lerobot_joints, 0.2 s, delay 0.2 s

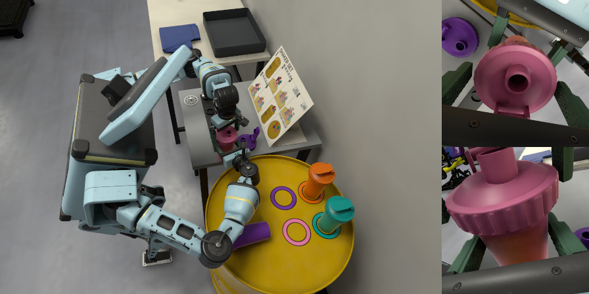R joints 102 40 -85 99 -26 46 -81, 467 0 137, -24 95 -21, 97 24 -1, 74. L joints 129 12 -81 91 -79 101 -163, 468 0 194, 0 0 -100, -90 -44 0, 108. Torso joints 397. Base. Camera 289 -697 1078, 13 58 -80, 98 -21 1
{"right_j1.pos": 102.5, "right_j2.pos": 40.1, "right_j3.pos": -84.8, "right_j4.pos": 98.7, "right_j5.pos": -26.3, "right_j6.pos": 46.2, "right_j7.pos": -81.4, "right_grip.pos": 67, "left_j1.pos": 128.6, "left_j2.pos": 12.1, "left_j3.pos": -81.0, "left_j4.pos": 91.1, "left_j5.pos": -79.0, "left_j6.pos": 100.6, "left_j7.pos": -163.1, "left_grip.pos": 98, "t1.pos": 397.0, "forward.pos": 0.0, "left.pos": 0.0, "turn_left.pos": 0.0}

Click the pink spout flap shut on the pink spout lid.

{"right_j1.pos": 102.5, "right_j2.pos": 40.1, "right_j3.pos": -84.8, "right_j4.pos": 98.9, "right_j5.pos": -26.3, "right_j6.pos": 45.9, "right_j7.pos": -81.3, "right_grip.pos": 58, "left_j1.pos": 133.3, "left_j2.pos": 13.8, "left_j3.pos": -77.9, "left_j4.pos": 90.7, "left_j5.pos": -74.2, "left_j6.pos": 104.8, "left_j7.pos": -163.4, "left_grip.pos": 77, "t1.pos": 397.1, "forward.pos": -0.1, "left.pos": 0.0, "turn_left.pos": 0.0}
